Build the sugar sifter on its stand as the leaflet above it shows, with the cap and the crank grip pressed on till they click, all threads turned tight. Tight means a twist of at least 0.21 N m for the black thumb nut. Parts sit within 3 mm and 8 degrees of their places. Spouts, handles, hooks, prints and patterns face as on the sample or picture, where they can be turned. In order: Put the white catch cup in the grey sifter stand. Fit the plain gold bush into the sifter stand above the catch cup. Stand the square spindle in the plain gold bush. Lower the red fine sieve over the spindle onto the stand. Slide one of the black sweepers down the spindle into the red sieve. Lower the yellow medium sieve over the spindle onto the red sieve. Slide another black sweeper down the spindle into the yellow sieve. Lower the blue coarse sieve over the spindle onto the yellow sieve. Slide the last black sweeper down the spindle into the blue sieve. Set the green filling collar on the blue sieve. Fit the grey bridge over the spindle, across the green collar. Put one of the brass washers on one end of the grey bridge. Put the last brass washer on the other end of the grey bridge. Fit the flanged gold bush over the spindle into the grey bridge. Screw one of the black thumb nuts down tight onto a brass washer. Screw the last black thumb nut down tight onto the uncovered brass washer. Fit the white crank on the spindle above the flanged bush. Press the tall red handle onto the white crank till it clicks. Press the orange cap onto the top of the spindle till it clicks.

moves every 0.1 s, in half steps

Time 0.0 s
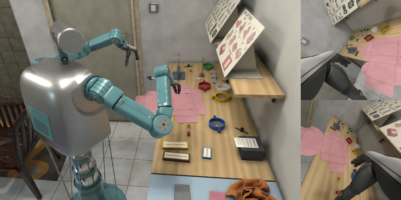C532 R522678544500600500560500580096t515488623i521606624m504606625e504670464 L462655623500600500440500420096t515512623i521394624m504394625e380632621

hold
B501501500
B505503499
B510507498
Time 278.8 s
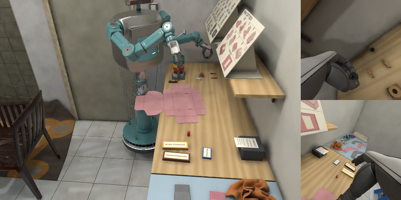C532 R539646587530595496492498400096t515483620i521610623m504611622e463638617 L615707757505600500400505496021t515472624i523437625m506436625e533680798

L456454462500492502500
L476466465500494502500
L489480475500496502500
L497492488
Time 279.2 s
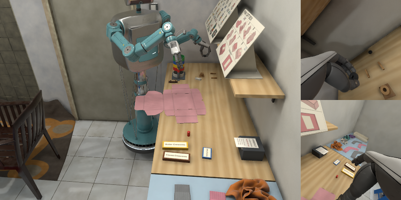C532 R539647587530595496492498400096t515483620i521610623m504611622e463638617 L610700751504600500400504492021t516472624i523437625m506436625e534682795

hold
hold
hold
B500497500
B499489500
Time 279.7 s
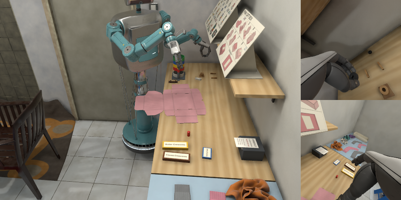C532 R538646587530595496492498400096t515483620i521610623m504611622e463638617 L609701750504600500400504492021t516472624i523437625m506436625e534682794

B498478499
B497466498
B497456498
B496447498
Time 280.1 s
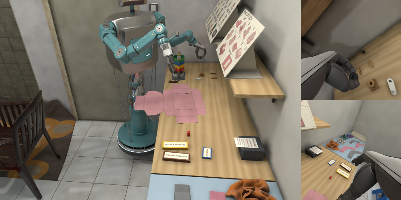C532 R524646577530595496492498400096t515483620i521610623m504611622e451638609 L596700740504600500400504493021t516472624i523437625m506436625e524682786

B495441498
B495438498
L498498500 B495437498
B495437498
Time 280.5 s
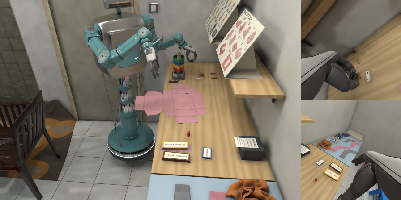C532 R500647561530595496491498400096t515483620i521610623m504611622e428638593 L573700723504600500400504494021t516472624i523437625m506436625e502682771

B495440498
B496445498
B496452498
B497461498
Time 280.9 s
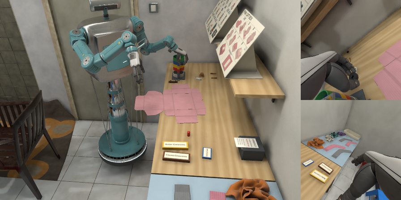C532 R480647547530595496490498400096t515483620i521610623m504611622e407638579 L554700709504600500400504494021t516472624i523437625m506436625e481682756

B498472498
B499483499
hold
hold
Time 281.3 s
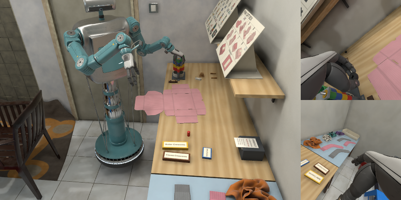C532 R474647543530595496490498400096t515483620i521610623m504611622e399638574 L549700705504600500400504494021t516472624i523437625m506436625e475682751

hold
hold
hold
L499490512
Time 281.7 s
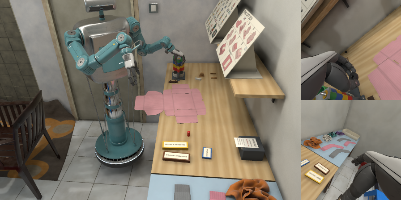C532 R475647543530595495490498400096t515483620i521610623m504611622e400638575 L549700706504600500400504494021t516472624i523437625m506436625e475682751

L503480530500498500500
L504464554500494500500
L505452572500492500500
L504444584500492500500t499488497
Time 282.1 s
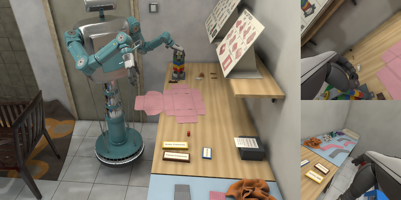C532 R475647543530595495490498400096t515483620i521610623m504611622e400638575 L550692718504600500401504490021t515472624i523437625m506436625e474680755

L504444586500492500500
L505464572502492500500
L504488552502494500500
L503508530
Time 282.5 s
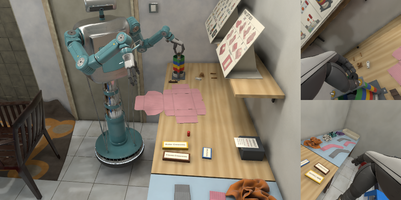C532 R475647544530595495490498400096t515483620i521610623m504611622e399638575 L550686731504600501401504486021t514472624i523437625m506435625e472677760

L499518512
L500514502
L500506500
hold
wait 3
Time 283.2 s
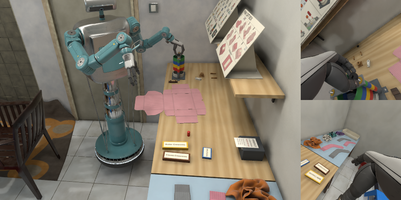C532 R475647544530595495490498400096t515483620i521610623m504611622e400638575 L550688732504600501401504486021t514472624i523437625m506435625e469677760

L502504500
L502508498
L502510498
L500510500
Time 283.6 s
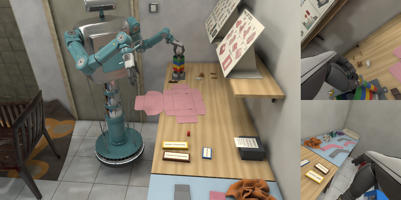C532 R475647544530595495490498400096t515483620i521610623m504611622e400638575 L551690732504600501401504486021t514472624i523437625m506435625e469677760

L500512500
L500512500
L500510500500498500500
L500508500
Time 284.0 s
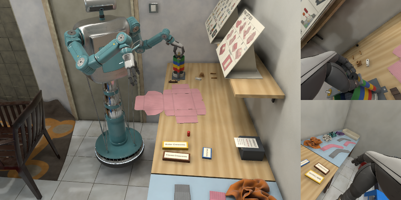C532 R475647544530595495490498400096t515483620i521610623m504611622e400638575 L551692732504600501401504485021t514472624i523437625m506435625e468678759

L500506500
hold
Lt501488497m500508497
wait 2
Lt501494499i500502500m500504499
L500500502498502502500t499500500i500501500m499500500
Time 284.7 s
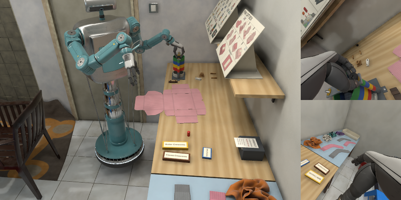C532 R475647544530595495490498400096t515483620i521610623m504611622e400638575 L551693732504600501401504485022t515472624i523437625m506435625e467678759

L495500518t500501500i500499500m500499500
L488502536t500501500i500498500m500498500
L476502535t500502500i499499500m500498500
L471502517t500503500i499500499m500497500
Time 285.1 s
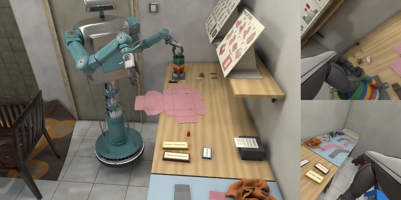C532 R475647544530595495490498400096t515483620i521610623m504611622e400638575 L548693737503600500401503486028t515474625i524430626m506433626e463677761

L484502463t500504500i499499499m500496500
L506502422
L533500437i501506498
L547498486i501506499e550492498
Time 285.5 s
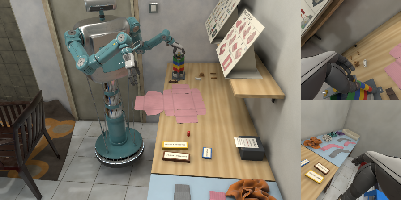C532 R475647543530595495490498400096t515483620i521610623m504611622e400638575 L551693728503600500401503485034t515477624i523429625m506428626e468679757

L532498539500500500500i501501500m501503499
L503500566
L468502555
L449502522t495493499
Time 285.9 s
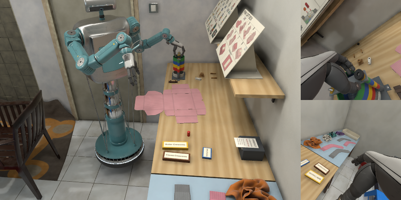C532 R475646544530595495490498400096t515483620i521610623m504611622e399638575 L550693738503600500401503485034t515479625i524430625m507430625e466677760

L464502462
L498500422t500499500
L531500437m500499500
L547498486i500506499m501506499
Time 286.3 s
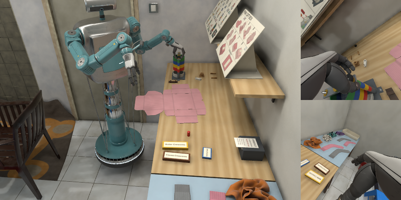C532 R475647543530595495490498400096t515483620i521610623m504611622e400638575 L551693728503600501401503485034t515477624i524429625m507428625e468679757

L534498542i500501500
L505500566m500501500
L468502555
L449502522t495493499
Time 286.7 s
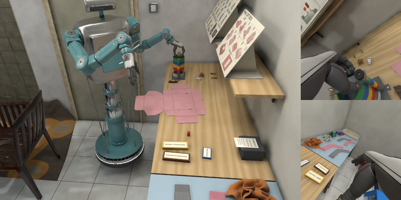C532 R475646544530595495490498400096t515483620i521610623m504611622e399638575 L550693738503600500401503485034t515479625i524429625m507430625e466678760

L464502460
L498500422t500499500
L533500437i500507499
L549500486i500506499
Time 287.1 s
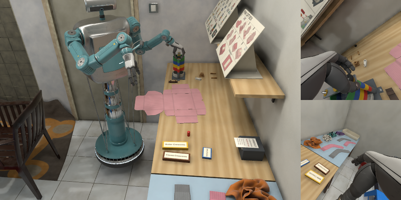C532 R475647543530595495490498400096t515483620i521610623m504611622e400638575 L551693728503600500401503485034t515477625i524429625m507428626e468680756

L534498540i500501500e515486517
L503500566
L468500555
L449502522t494493499
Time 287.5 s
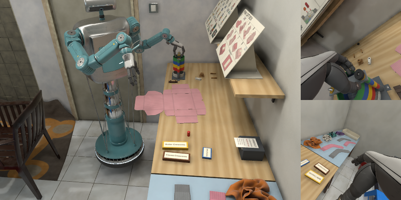C532 R475646544530595495490498400096t515483620i521610623m504611622e399638575 L550693738503600500401503485034t516478625i524429625m507429625e466678760

L466502460t498497499
L498500422t500499500
L531500439i500507499
L547500486i500505499
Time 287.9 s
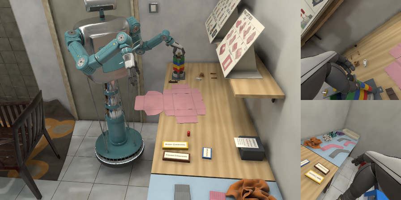C532 R475647543530595495490498400096t515483620i521610623m504611622e400638575 L551693728503600500401503485033t515477625i524429625m507428626e468680757

L534498540i500501500m500503499
L505500564
L468500555
L449502524t494493499
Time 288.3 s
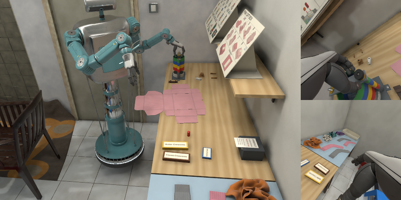C532 R475646544530595495490498400096t515483620i521610623m504611622e399638575 L549693738503600500401503485034t516478625i524429626m507430625e466678759

L466502462t498497499
L498502422
L533500437t500501500
L547498486i500505499
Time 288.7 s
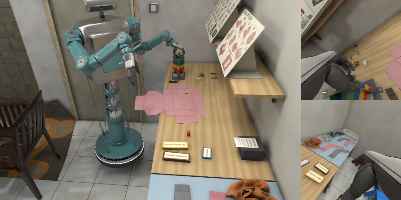C532 R475647543530595495490498400096t515483620i521610623m504611622e400638575 L551693728503600500401503485033t515477624i524429626m506428625e468681756

L534498542
L503500566
L468502555i500499500
L449502520t495493499
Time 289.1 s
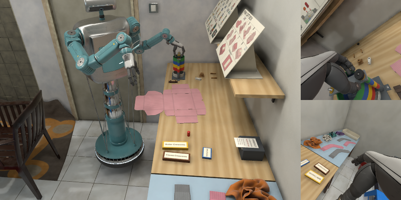C532 R475646544530595495490498400096t515483620i521610623m504611622e399638575 L549693738503600500401503485035t515479625i524430625m506429625e466679758

L466502460
L498500422t500499500e531510479
L533500439i500507499e557504485
L547500488i500506500e550494498
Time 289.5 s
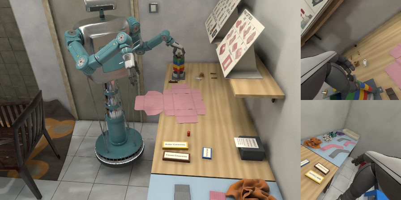C532 R475647543530595495490498400096t515483620i521610623m504611622e400638575 L551693728503600500401503485034t515477624i524429625m506428625e468681756

L534498540i500501500
L505498564
L468502555
L449504522t495492499
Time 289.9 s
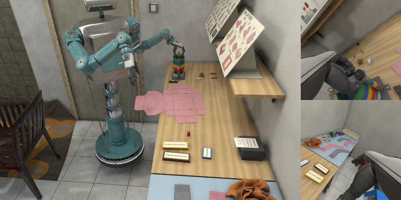C532 R475646544530595495490498400096t515483620i521610623m504611622e399638575 L549693738503600500401503485034t515479625i524429625m506429625e466679759

L464502462t499497499
L498500422t500499500
L533500439i500507499
L549498486i500506499
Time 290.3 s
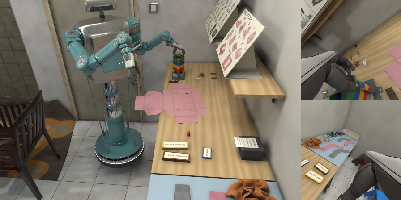C532 R475647543530595495490498400096t515483620i521610623m504611622e400639575 L551694728503600501401503485033t515477624i524429625m506428625e468681755

L532498539i500501500
L507500564
L498500552
L501500526t494493499
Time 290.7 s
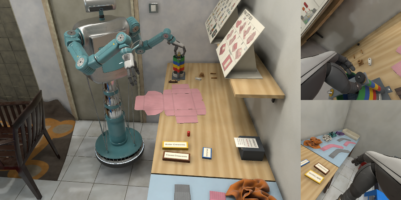C532 R474646544530595495490498400096t515483620i521610623m504611622e399639575 L553693737503600500401503485035t516479625i524429625m506429625e468679758

Lt497495499
hold
Lt500499500
L484502501t501500500
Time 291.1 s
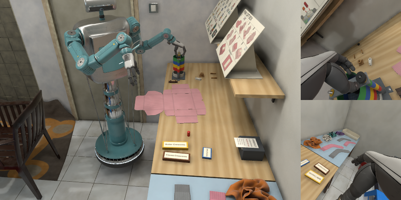C532 R475647544530595495490498400096t515483620i521610623m504611622e400639575 L553693738503600500401503486032t514476624i524429625m506429625e468679758

L458504504
L453502480t501501500
L479500433
L517500425
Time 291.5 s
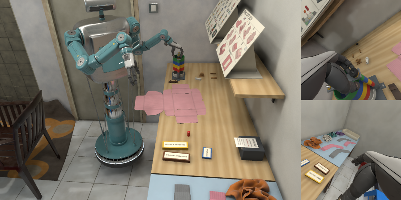C532 R475646544530595495490498400096t515483620i521610623m504611622e400638575 L548694731504600501401504484038t515477624i524425626m506424626e463681756

L544500460i500509499
L543498516
L519498559i500501500
L485500563
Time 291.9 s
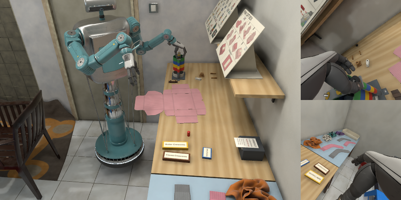C532 R474647543530595495490498400096t515483620i521610623m504611622e399638575 L553693735503600500401503485039t519483625i524430625m506429625e470680756

L454502542t495495499i500499500
L454502490t497495499
L481500433t500498500
L517500425i500503500
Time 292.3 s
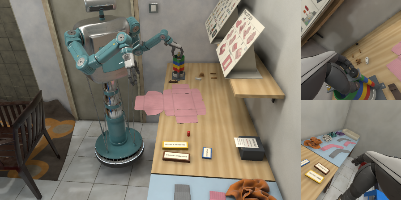C532 R475646544530595495490498400096t515483620i521610623m504611622e400639575 L548694731504600501401504485038t515477624i524425626m506424626e463681755

L544500462i500509499e556498493
L543498516i500503500
L519498557t500501500
L485500561i500499500
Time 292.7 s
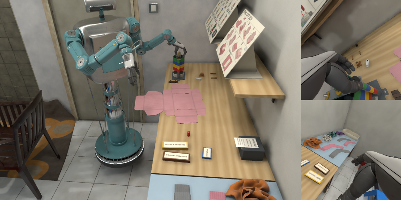C532 R474647543530595495490498400096t515483620i521610623m504611622e399639575 L553693734503600500401503485039t521483625i524430626m506429625e470680756

L454502544t493495499
L454504492
L479502435t499498500
L515500425
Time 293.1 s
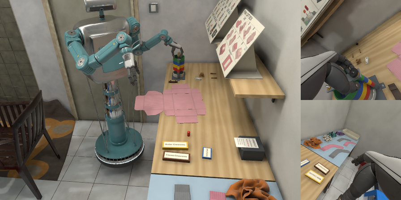C532 R475646544530595495490498400096t515483620i521610623m504611622e400639575 L548694731504600501401504485038t514477624i524425626m506424626e463681756

L544500462i500509499
L543498516i500503500
L521498557
L485500561
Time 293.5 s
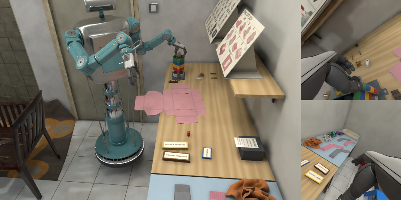C532 R474647543530595495490498400096t515483620i521610623m504611622e399639575 L553694734503600500401503486039t521484625i524430626m506429625e470681755

L454502544
L454502494t496494499i500499500
L479502435t499499500
L516500423
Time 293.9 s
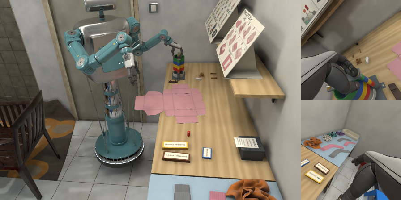C532 R475646544530595495490498400096t515483620i521610623m504611622e400639575 L548694732504600501401504484038t514477624i524424626m505424626e463682755

L544498458t501500500i501509499
L543498514t501500500
L521498559i500501500
L493502558
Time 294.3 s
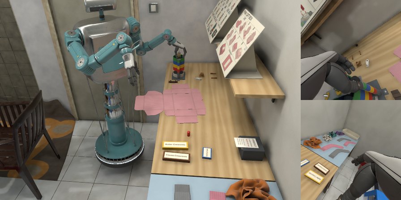C532 R474647543530595495490498400096t515483620i521610623m504611622e399639575 L553694734503600500401503486040t521484625i524430625m506429625e470681754

L481502529t493495499
L482502495t495493499
L489502477t499498500
L495502480
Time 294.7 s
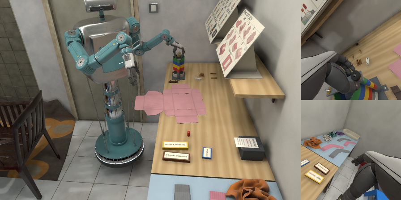C532 R475647543530595495490498400096t515483620i521610623m504611622e400639575 L550694734503600500401503485033t514477624i524429626m506429625e466682755

L498500490
L500500498
hold
hold
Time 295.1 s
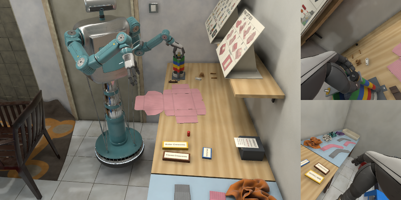C532 R475647544530595495490498400096t515483620i521610623m504611622e400639575 L550694733503600500401503485033t515477625i524429626m506429625e466682754

hold
hold
hold
hold
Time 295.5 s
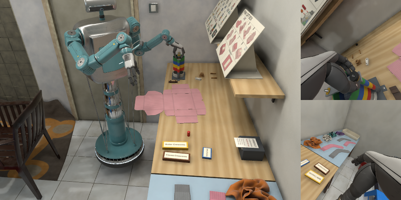C532 R475647544530595495490498400096t515483620i521610623m504611622e400639575 L550694733503600500401503485033t515477625i524429626m506429625e466682754

hold
hold
hold
L500502498
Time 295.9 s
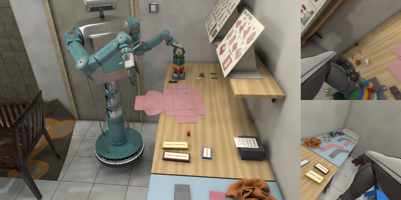C532 R475647544530595495490498400096t515483620i521610623m504611622e400639575 L550694733503600500401503485033t515477625i524429626m506429625e466682754

hold
hold
L500502500
hold
hold
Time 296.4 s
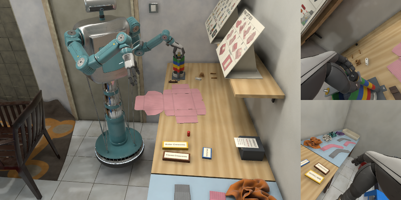C532 R475647544530595495490498400096t515483620i521610623m504611622e400639575 L550695733503600500401503485033t515477625i524429626m506429625e466682754

hold
Lt500494500i500506500m500505500
hold
Lt500494500i500506500m500505500
Lt500495500m500505500
Lt500500499i500501499m500505500
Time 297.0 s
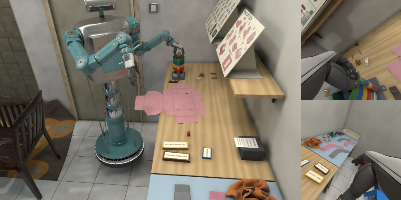C532 R475647544530595495490498400096t515483620i521610623m504611622e400639575 L550695733503600500401503485022t515472625i524435626m507435626e466682754

Lt501488496i499507498m500504498
L500500500t503477492i498512496m499509495
Lt503476492i498512496
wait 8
L502498502
hold
Lt503476491i498512496m500509496
Lt503473490i498514496m500511496
Lt503470488i498515495m500512495
Lt504469487i497516494m500513494
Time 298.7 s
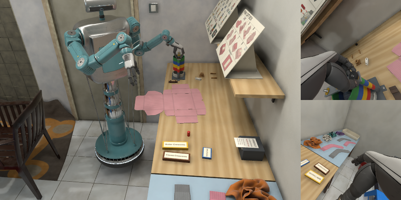C532 R475647543530595495490498400096t515483620i521610623m504611622e400639575 L550695733503600500401503486019t515470624i525437625m506437624e466682754

L502498500502516500500e495488518
L502498500502544500500
L502498502502564500500
L500498500502572500500
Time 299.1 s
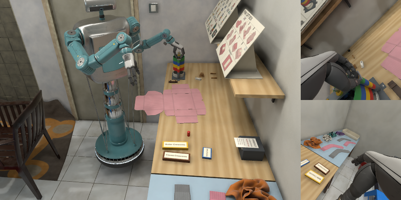C532 R475646544530595495490498400096t515483620i521610623m504611622e400638575 L550695733502600501402502518019t518470624i523435625m507438624e465678760

L500498500502572498500
L500498498500572500500t498469487m499511495
L500498498500568500500
L500496498502560500500
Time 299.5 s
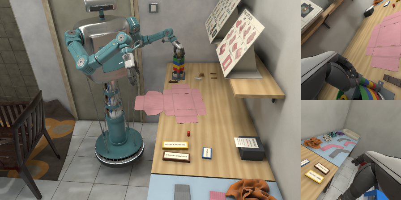C532 R475647544530595495490498400096t515483620i521610623m504611622e399638575 L551695733503600500422502563018t519470624i523435625m506438624e466669769

L500496498502552500500
L500498498502546500500t496470487i498518494
L498498498500544500500
L498496498500542500500
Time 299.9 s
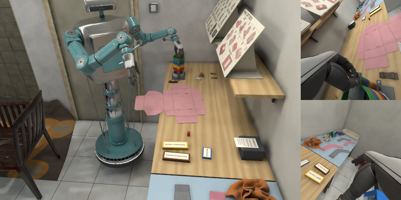C532 R475646544530595495490498400096t515483620i521610623m504611622e399638575 L551695733503600500446502584018t519469624i523435625m505438624e472665772

L498496498502534500500t495470487
L498498498502524500500
L498498498500518500500t494470487
L498496498500514500500
